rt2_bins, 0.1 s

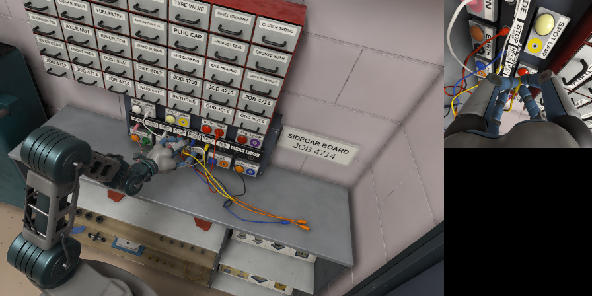R 602 31 913, 95 -29 -14, -1 -45 89, 5, tips 0 -12 157, 20 0 158, 0 12 157, -47 0 165. Base. Camera -83 -232 1644, 70 12 -70, 31 -94 14

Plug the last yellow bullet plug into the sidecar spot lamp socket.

0 134 140 130 121 129 127 255 128 128 128 128 128 128 128 128 128 128 128 128 128 128 128
